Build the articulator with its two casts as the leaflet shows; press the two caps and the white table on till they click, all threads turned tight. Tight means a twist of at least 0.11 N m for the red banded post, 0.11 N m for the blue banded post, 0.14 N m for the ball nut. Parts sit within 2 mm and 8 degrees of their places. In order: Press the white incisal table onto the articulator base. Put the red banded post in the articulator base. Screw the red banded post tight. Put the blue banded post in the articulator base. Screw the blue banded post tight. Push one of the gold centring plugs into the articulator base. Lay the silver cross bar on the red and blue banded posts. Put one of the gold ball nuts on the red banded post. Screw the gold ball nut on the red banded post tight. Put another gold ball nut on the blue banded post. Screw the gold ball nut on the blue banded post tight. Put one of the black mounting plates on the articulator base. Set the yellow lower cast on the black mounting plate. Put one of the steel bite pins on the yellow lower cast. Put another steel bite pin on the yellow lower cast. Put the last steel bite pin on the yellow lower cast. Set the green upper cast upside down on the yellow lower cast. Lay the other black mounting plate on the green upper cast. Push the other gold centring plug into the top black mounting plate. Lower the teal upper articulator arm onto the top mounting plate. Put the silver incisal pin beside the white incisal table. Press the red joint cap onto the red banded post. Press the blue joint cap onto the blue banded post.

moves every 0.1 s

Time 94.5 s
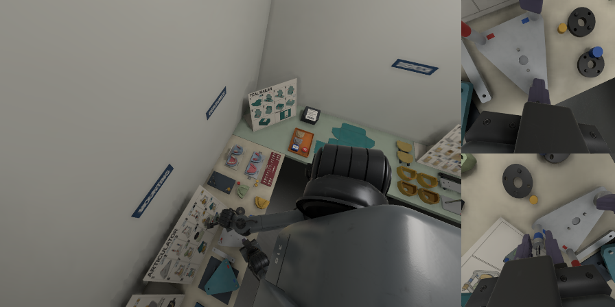C562 R495739267500600501555501417027e578649265 L518747243478591535585500552000e520650151

R500499500499446499500
R500499500500447499500e502500529
R500500500499447500500
R500500500499446500500
R500500500499446500500e495500526
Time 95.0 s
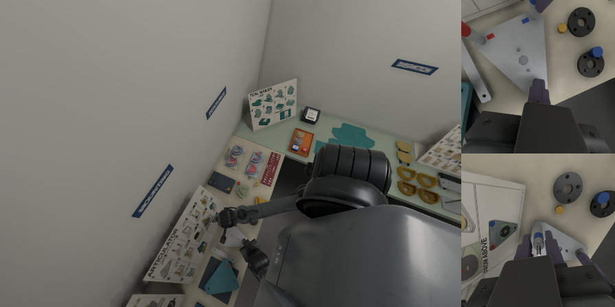C562 R496739266500600501600500506027e578650280 L518747243478591535585500552000e520650151

R500500500499447500500
R500500500500447499500
R500500499500447499500
R500500500499447500500
R500501500499447499500e481497527
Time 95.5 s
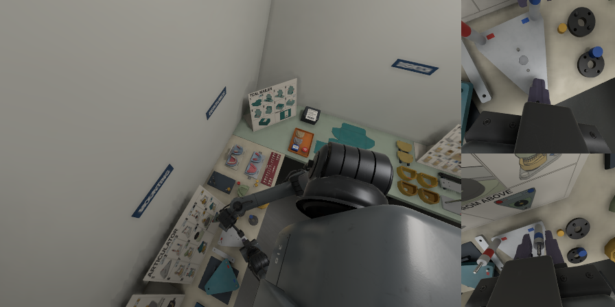C562 R496739266500600501545500589027e572649295 L518747243478591535585500552000e520650151

R500501500500447499500
R499500500500446499500
R501500500500446499500
R500500500499447500500
R500500500499447499500
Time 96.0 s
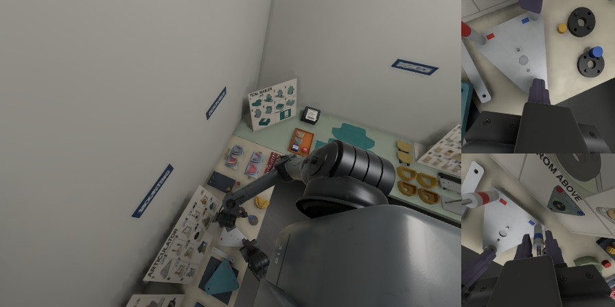C562 R496739267500600501446499584027e559645311 L518747243478591535585500552000e520650151

R500500500500446499500
R500500500500447500500
R501500501500447499500
R500500500500446499500
R499500499500446500500
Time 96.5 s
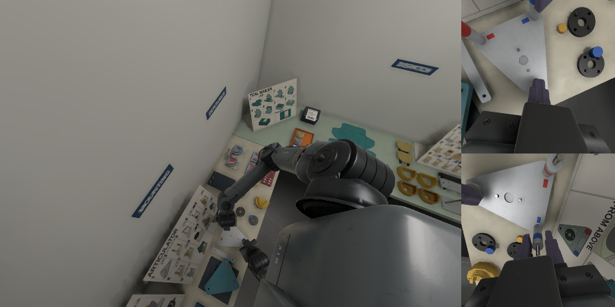C562 R495739267500600501400500495027e544640320 L518747243478591535585500552000e520650151

R501500500500449499500
R501500500500467499500
R500500500
hold
R500500500500500500473
hold
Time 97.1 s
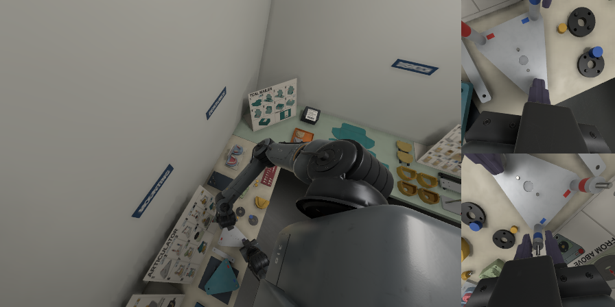C562 R495739267500600501410500457027e537637323 L518747243478591535585500552000e520650151

hold
hold
hold
hold
R500500499500503500500
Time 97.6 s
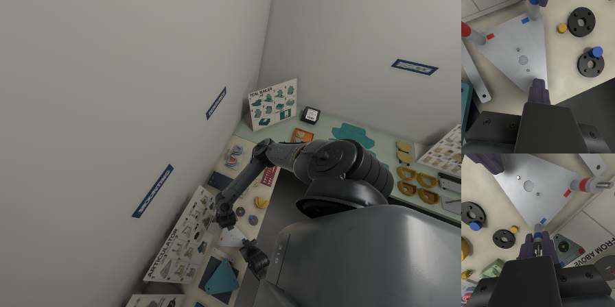C562 R496739267500600501410501457017e537637323 L518747243478591535585500552000e520650151

R500500499500521500500e507503498
R500500499499543501500
R500500499500552501500
R500500499500554501500
R500500499499554501500
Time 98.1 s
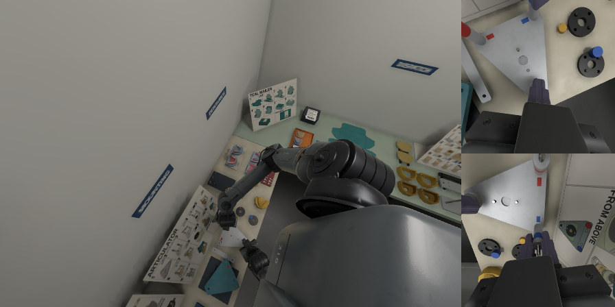C562 R496739267500600501404500529016e547641319 L518747243478591535585500552000e520650151

R500500499500554501500
R499500499500554501500
R499500500500555501500
R499500500500554501500e525508478
R499500500500554501500
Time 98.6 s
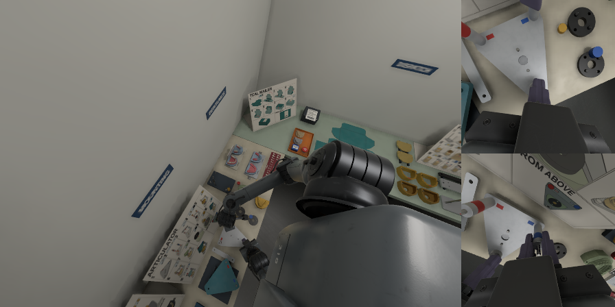C562 R494739267500600501478500598016e561647307 L517747244479591535585500552000e518650152

R499500500500554501500
R499500500500554501500
R499499500500554500500e519504474
R500499501500554500500
R500500501500554501500
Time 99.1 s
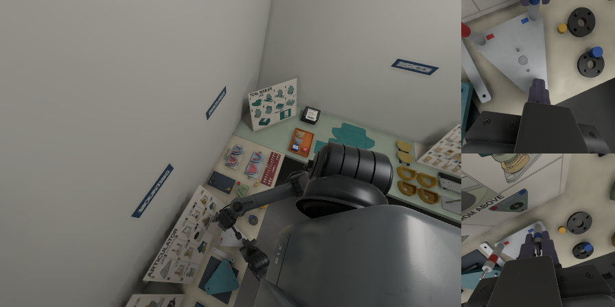C562 R494739267500600501574499567016e572649293 L517747244479591535585500552000e518650152

R500500501500553501500
R500499501499553500500
R500499501499553500500
R499499500500554501500e504500476
R499499500500554501500
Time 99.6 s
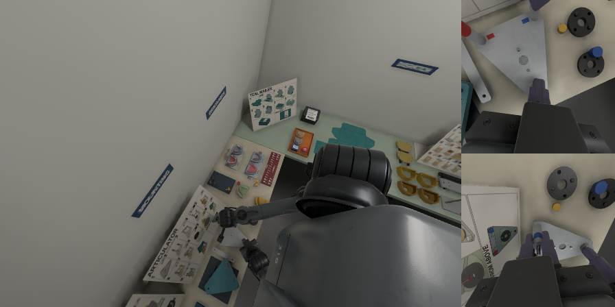C562 R496739267500600501596500471016e578650278 L518747243478591535585500552000e520650151

R499499500500554501500
R499499500500553501500e498499472
R499499500500553501500
R499499500500553501500e494498469
R499499500500554501500
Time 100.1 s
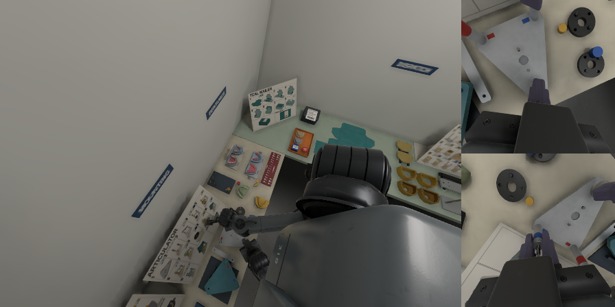C562 R496739267501600501523501403016e577649261 L518747243478591535585500552000e520650151

R499499500500553501500e488495464
R499499499500553501500e488495468
R500500499500551501500e492497481
R500500499500533500500
R500499499500511500500e500499499
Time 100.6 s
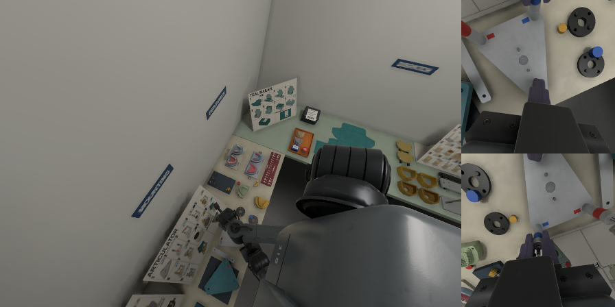C562 R496739267500600500437500422016e571647248 L518747243478591535585500552000e520650151

hold
hold
R500500499500499500510
hold
hold
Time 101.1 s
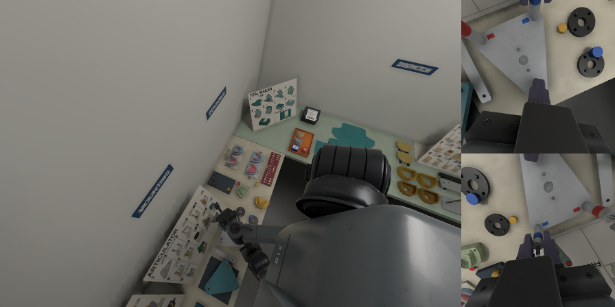C562 R496739267500600501437501423026e572647249 L518747243478591535585500552000e520650151

hold
R500500500500498500500
R500500500500479500500e501500500
R500500501500458500500e505502509
R500500500500448500500
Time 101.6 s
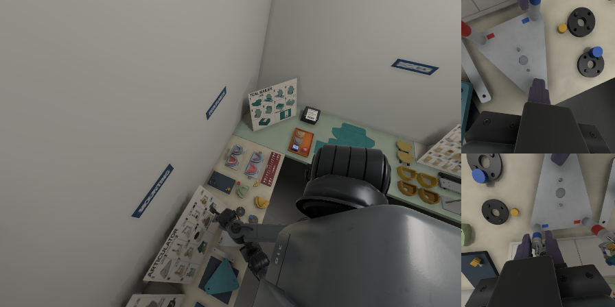C562 R495739266500600501474501403026e573648250 L518747243478591535585500552000e520650151

R501500501500446500500
R500500501500446500500e512504536
R500500500499446500500
R500500500499446499500
R500500499500447499500
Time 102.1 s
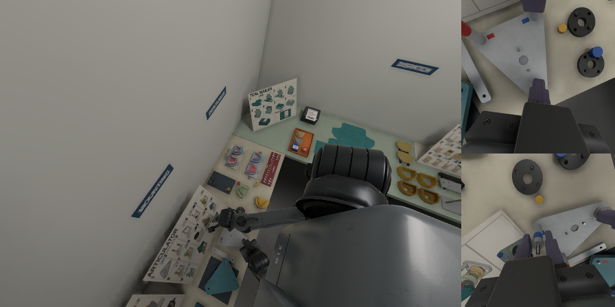C562 R495739266500600501571500430026e578650269 L518747243478591535585500552000e520650151

R500500500500447500500e502500529
R501500500499446500500
R500500501499446500500
R500500500499447500500
R499500500499447499500e491500526
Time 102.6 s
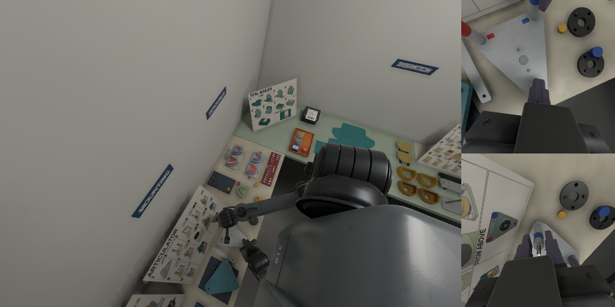C562 R496739267500600501597500526026e578649284 L518747243478591535585500552000e520650151

R500500500500446499500
R500500500500446500500
R501500499499447499500
R500500500499447499500
R499500500500447499500
